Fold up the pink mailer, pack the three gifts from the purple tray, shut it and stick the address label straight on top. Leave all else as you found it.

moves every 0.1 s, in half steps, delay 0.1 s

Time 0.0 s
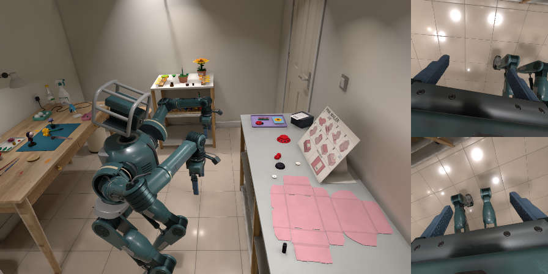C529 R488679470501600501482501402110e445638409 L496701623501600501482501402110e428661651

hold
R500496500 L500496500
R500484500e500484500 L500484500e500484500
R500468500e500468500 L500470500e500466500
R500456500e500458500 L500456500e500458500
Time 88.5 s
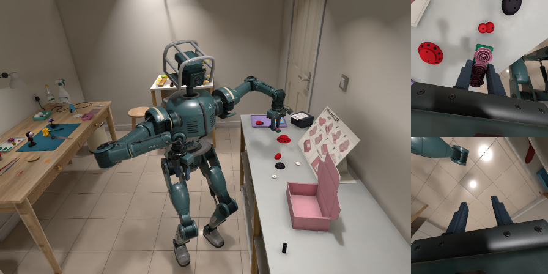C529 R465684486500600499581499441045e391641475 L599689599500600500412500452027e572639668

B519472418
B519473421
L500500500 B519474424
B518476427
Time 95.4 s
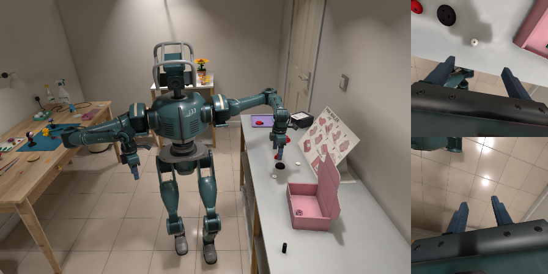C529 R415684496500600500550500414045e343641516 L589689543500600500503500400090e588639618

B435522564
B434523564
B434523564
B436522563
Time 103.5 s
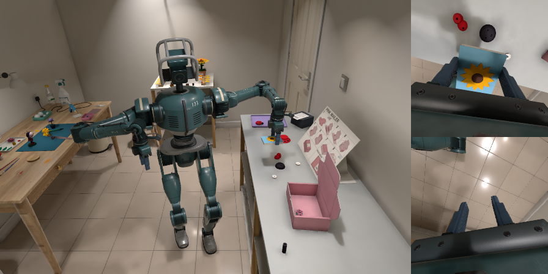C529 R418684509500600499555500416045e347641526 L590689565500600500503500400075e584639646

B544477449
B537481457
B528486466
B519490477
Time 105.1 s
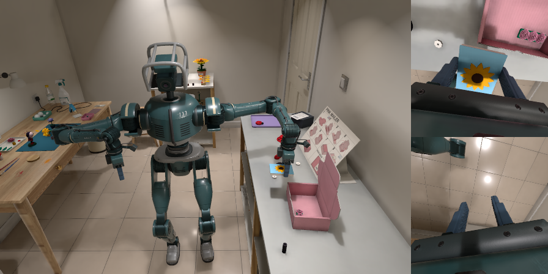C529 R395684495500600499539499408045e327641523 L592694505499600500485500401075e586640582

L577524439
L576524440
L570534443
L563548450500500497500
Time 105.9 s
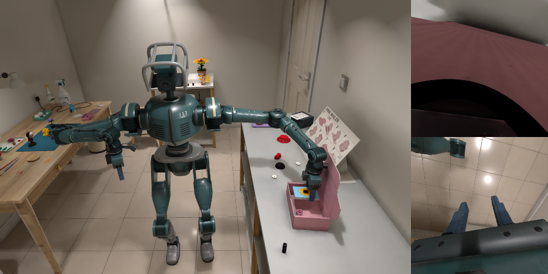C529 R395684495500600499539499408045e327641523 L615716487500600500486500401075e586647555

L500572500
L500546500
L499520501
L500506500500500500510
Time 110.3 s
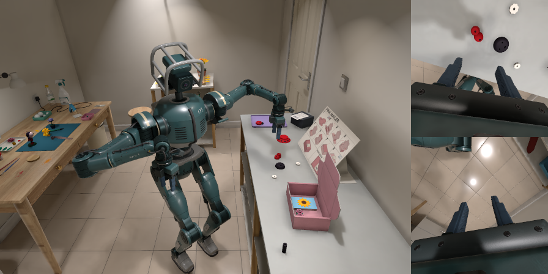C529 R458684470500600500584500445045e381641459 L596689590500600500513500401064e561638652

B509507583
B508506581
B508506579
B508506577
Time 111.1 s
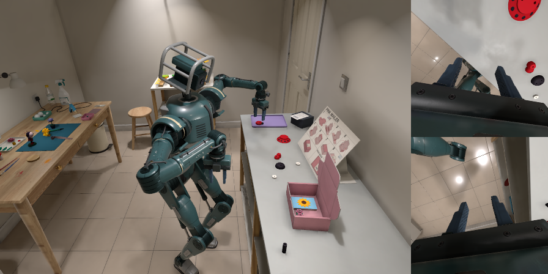C529 R511684479500600500599500489045e449641433 L580689649500600500556500417064e520638688

L500500500 B506504552
B505503546
B504502539
B503502531
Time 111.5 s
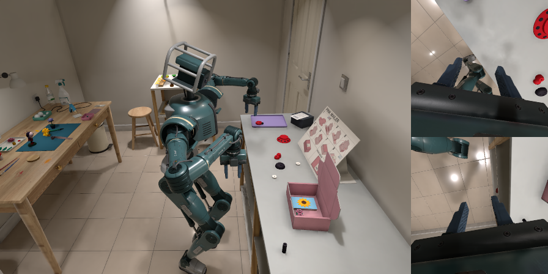C529 R527684487500600500600500504045e473641432 L569689665500600500568500427064e503638696

B503502522
B502501514
B501500507
hold
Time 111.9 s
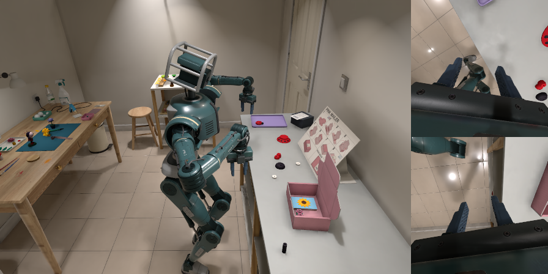C529 R533684490500600500600500510045e485641433 L565689671500600500572500431064e495638698

hold
hold
hold
L516510521500474500500
L533520541500446500500
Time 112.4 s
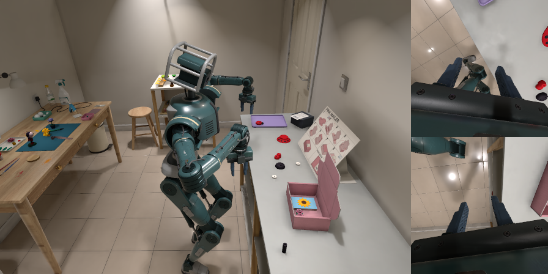C529 R533684490501600500600499510045e485641433 L564689671500600500572500431064e495638698

L541526549500436500500
L541526549500436500500
L539524549503436500500
L539524549503436500500
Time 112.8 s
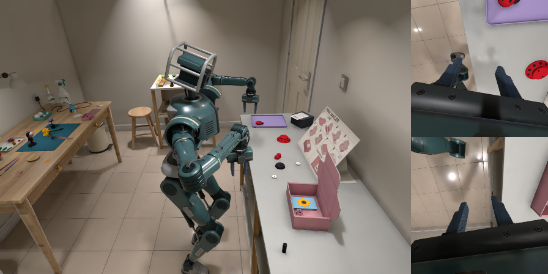C529 R533684490501600500600499510045e485641433 L572694681500600499595500468064e499638698

L539524549500436500500
L540524551500436500500
L540524548501436499500
L540524548501436499500
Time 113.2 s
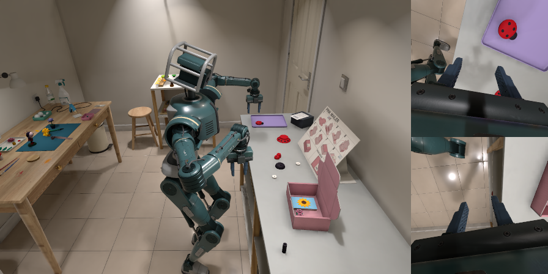C529 R533684490501600500599499510045e485641433 L580699692499600499599501516064e506639698

L539524549501438499500
L540526551503438500500
L540524551501436501500
L537522545500440500500
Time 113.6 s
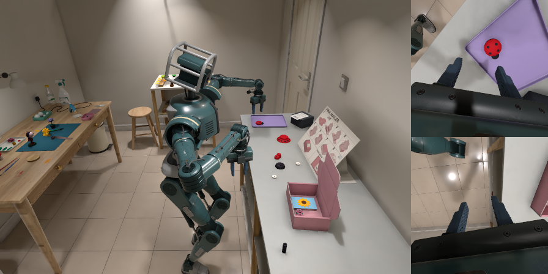C529 R533684490501600500600499510045e485641433 L589705702500600500580500560064e515641696

L523514528501464499500
L509504508501488499500
hold
hold
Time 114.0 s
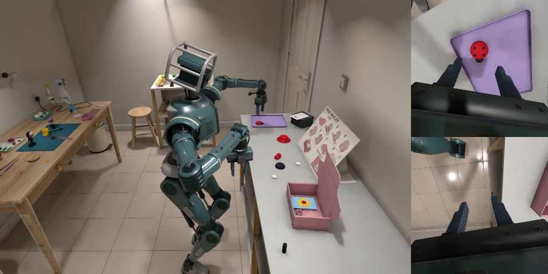C529 R533684490501600500600499510045e485641433 L594708708500600500560500580064e521643695

L497534500
L496568501
L497582500
L499578499
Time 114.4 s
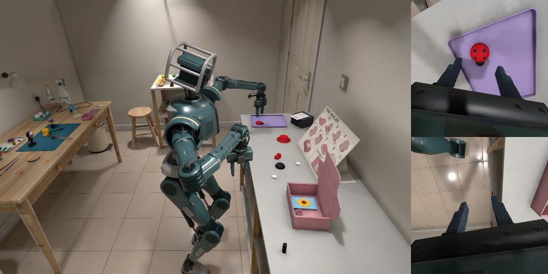C529 R533684490501600500599499510045e485641433 L593715708500600500560500580064e522644695

L499564499
L497546500500500500497
L500524500
L500508500500500500497
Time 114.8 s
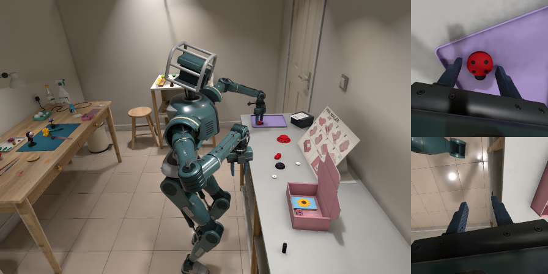C529 R533684490501600500599499510045e485641433 L593729708500600500560500580061e525646693

hold
L500500500500500500497
hold
L500500500500500500497
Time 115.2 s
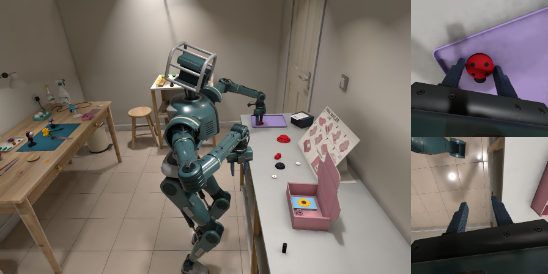C529 R533684490501600500600499510045e485641433 L593730708500600500560500580055e526647693

hold
L500498500500500500497
hold
L500500500500500500497
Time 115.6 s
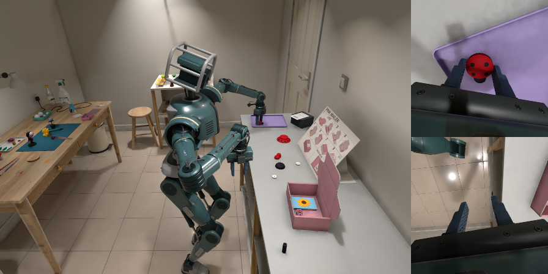C529 R533684490501600500600499510045e485641433 L593730708500600500560500580050e526647693

hold
L500492500500502500500
L500454500500520500497
L501416493500542500500
L500412466500554500500
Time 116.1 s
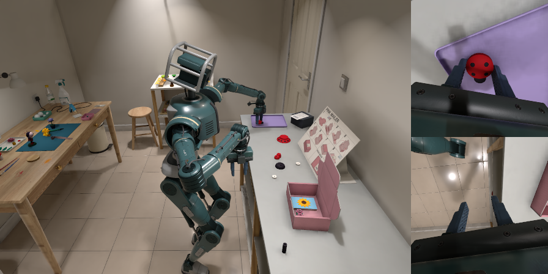C529 R533684490500600500600500510045e485641433 L593726708500600500565500576049e524646694

L499432435500556500500
L501458411500552500500
L501476400500548500500
L499484393499548499500
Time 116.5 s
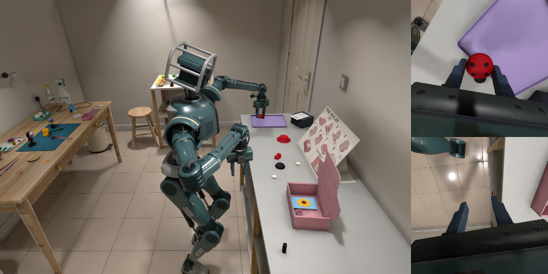C529 R533684490501600500600500510045e485641433 L593711696500600501589500545049e520642695

L499484393497548500500
L499484393499548501500
L500484391500548500500
L500484394500548500500
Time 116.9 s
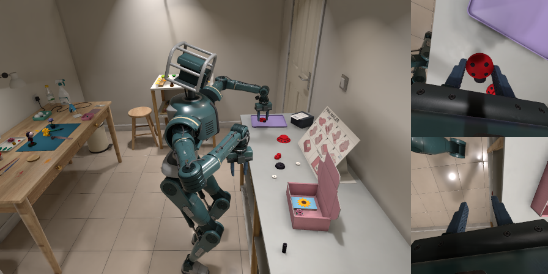C529 R533684490501600500600500510045e485641433 L593707673500600500599500510049e522643694

L500482394499546501500
L500484394499546501500
L500484394500548500500e554500477
L498484394500548500500e556496471
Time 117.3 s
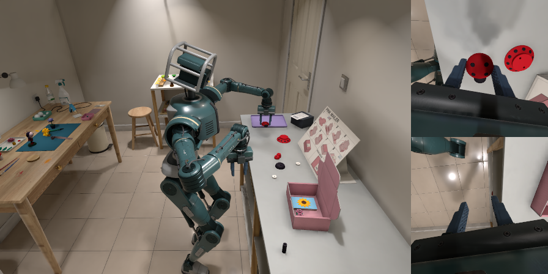C529 R533684490501600500599500510045e485641433 L594704650500600500597500475049e531647691

L500482394500546500500e563498464
L499486395499546501500e563504458
L500484394499548501500e565504451
L499484393500548500500e566504444
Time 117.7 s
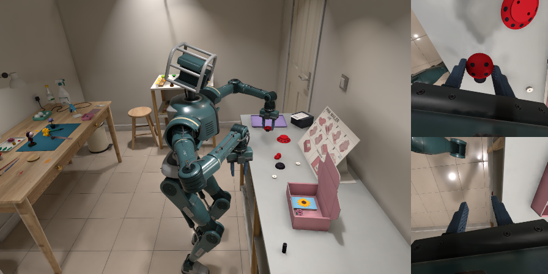C529 R533684490500600500599500510045e485641433 L594700626500600500582500443049e545646683

L500484394500548500500e565508437
L500484394500546500500e563502430
L500484394499546499500
L500484394500548500500
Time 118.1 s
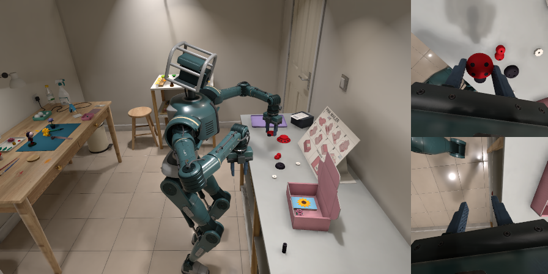C529 R533683490501600500600499510045e485641433 L594697603500600501556501417049e559647669

L500484394499548501500
L502484392499546501500
L500484394499546499500
L500484394499548499500
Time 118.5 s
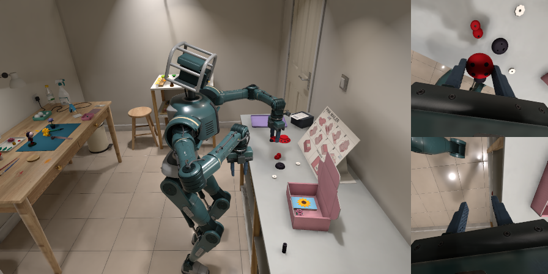C529 R533684490501600500600500510045e485641433 L594694580499600500524501403049e570647650

L500484394499548499500e525486401
L502484392500548500500e517480399
L502484401500544500500
L499490438499526499500
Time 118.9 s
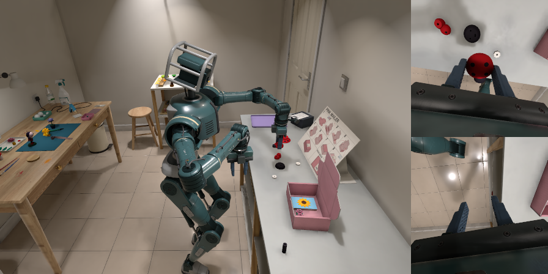C529 R533684490501600500600499510045e485641433 L594690556500600500488500401049e576644628

L500496480499508499500
L501500501
hold
hold
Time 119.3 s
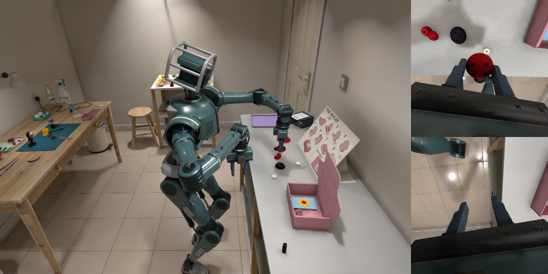C529 R533683490501600500599499510045e485641433 L594689549500600500476500403049e576643620

hold
B500499500
B501496501
B502492502
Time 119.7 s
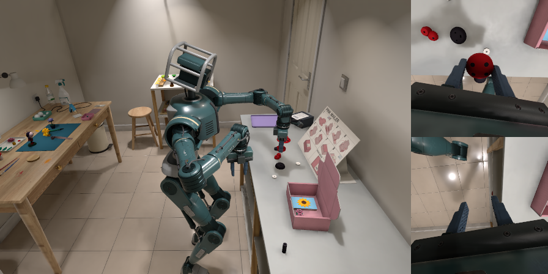C529 R533683490501600500599499510045e485641433 L594689548500600500476500403049e576643620

B503487503
B503482504
B504478505
B505475506
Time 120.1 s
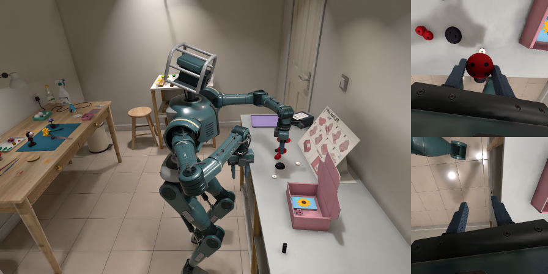C529 R533684484501600500599500511045e486641428 L594689543500600500477500403049e576643616

B506472507
B506469508
B507466508
B507465508
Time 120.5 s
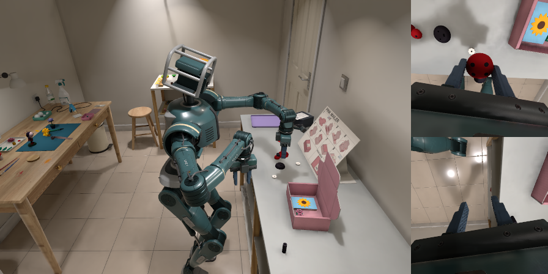C529 R535684473501600500599500513045e488641416 L594689533500600500480500402049e574643606

B508464509
B508463509
B508462509
B507462509
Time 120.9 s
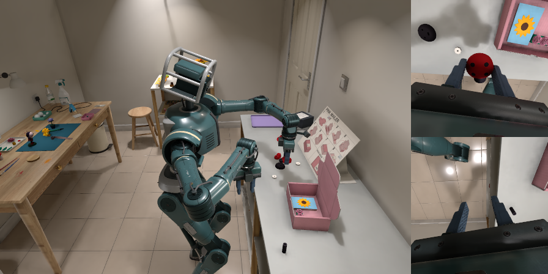C529 R537684458501600500599500516045e492641400 L594689520500600500482500402049e572643593

B507463509
B507465508
L500500500 B507467508
B507469508
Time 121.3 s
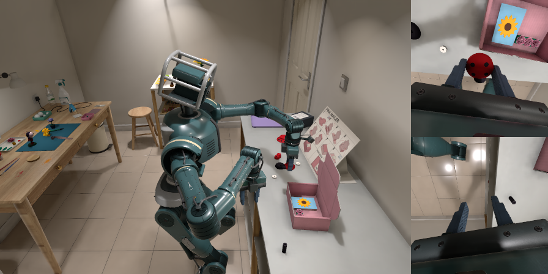C529 R539684444501600500598499518045e495641385 L595689507500600500485500401049e571643579

B506472507
B505475506
B504479505
B503483504
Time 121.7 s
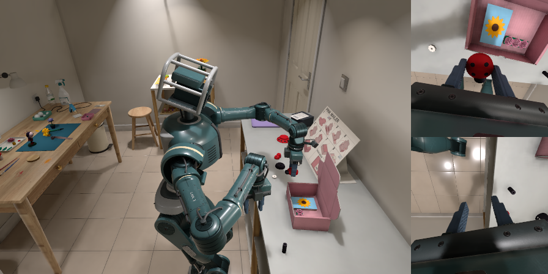C529 R541684433501600500598499520045e499641373 L595689497500600500487500401049e570643568

B503487503
B502491502
hold
hold
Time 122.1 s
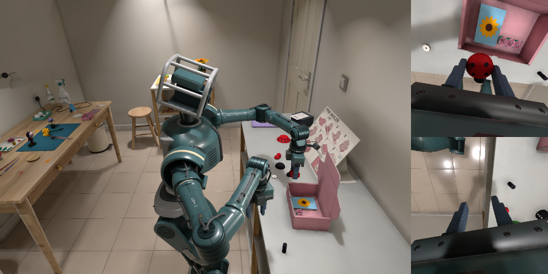C529 R542684428501600500598500521045e500641367 L596689493500600500488500401049e570643563

hold
hold
hold
hold
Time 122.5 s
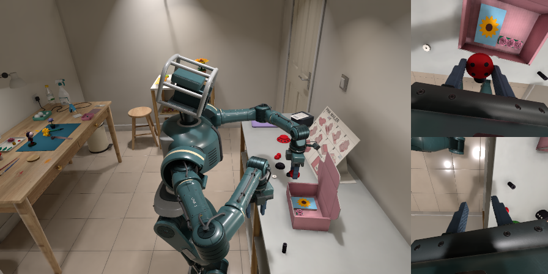C529 R542684429501600500598499521045e500641367 L596689493500600500488500401049e570643563

Re499500501 Le500472503
Le499450501
Le496442501
L500500503e494440497
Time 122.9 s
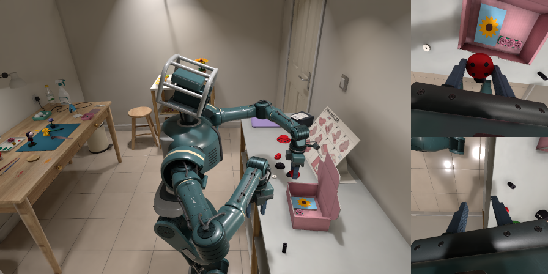C529 R542683429501600500598499521045e500641367 L596689493500600500487500401049e570638563

Le491440494
Le490442490
L504504493e491454480
L525518463e502490446
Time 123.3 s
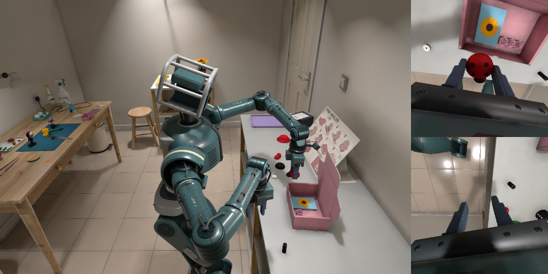C529 R542684429501600500598499521045e500641367 L596689493500600500487500401049e568625562

L546530430e509524411
L554538413
L553538415
L546540425
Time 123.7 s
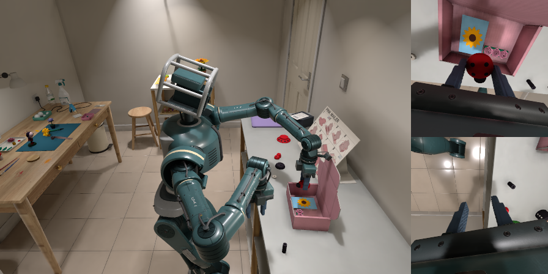C529 R542684429501600500598499521045e500640367 L605696479500600500487500401049e569628546

L542540435
L532556447
L518582467
L508602486
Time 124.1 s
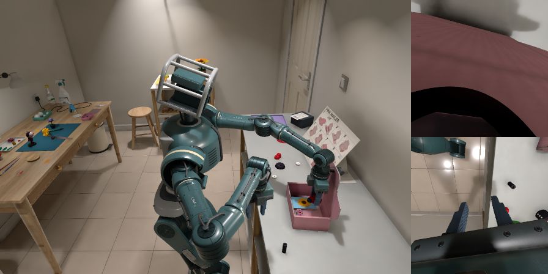C529 R542684429501600500598499521045e500640367 L613707466499600500487500401049e564640524

L504608496
L501592499
L500558497499502499500
L500530500
